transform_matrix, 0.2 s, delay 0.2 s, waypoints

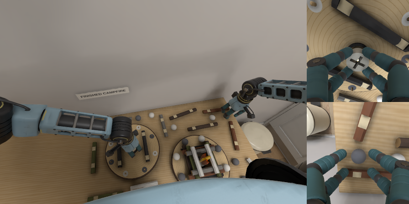R 397 -485 803, 0 0 -100, -6 100 0, 34, tips 19 -26 132, 19 25 131, -19 25 131, -19 -25 131. L 318 48 819, 3 -2 -100, 87 49 2, 14, tips 19 14 130, 19 -16 131, -19 -16 131, -19 15 130. Base. Camera 122 -16 1463, 54 -10 -84, -19 -98 0
right matrix: -0.998 -0.063 0.000 0.397 -0.063 0.998 0.000 -0.485 0.000 0.000 -1.000 0.803; gripper: 0.034; thumb: 0.019 -0.026 0.132; index: 0.019 0.025 0.131; middle: -0.019 0.025 0.131; ring: -0.019 -0.025 0.131
left matrix: -0.493 0.870 0.029 0.318 0.870 0.493 -0.019 0.048 -0.030 0.016 -0.999 0.819; gripper: 0.014; thumb: 0.019 0.014 0.130; index: 0.019 -0.016 0.131; middle: -0.019 -0.016 0.131; ring: -0.019 0.015 0.130
base: 0.000 0.000 0.000

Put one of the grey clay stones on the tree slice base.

right matrix: -0.998 -0.063 -0.004 0.398 -0.063 0.998 -0.001 -0.483 0.004 -0.001 -1.000 0.792; gripper: 0.024; thumb: 0.019 -0.020 0.132; index: 0.019 0.020 0.131; middle: -0.019 0.020 0.131; ring: -0.019 -0.020 0.131
left matrix: -0.471 0.882 0.011 0.318 0.882 0.471 -0.032 0.048 -0.033 -0.005 -0.999 0.812; gripper: 0.000; thumb: 0.019 0.007 0.127; index: 0.019 -0.003 0.126; middle: -0.019 -0.003 0.127; ring: -0.019 0.004 0.126
base: 0.001 0.000 -0.001
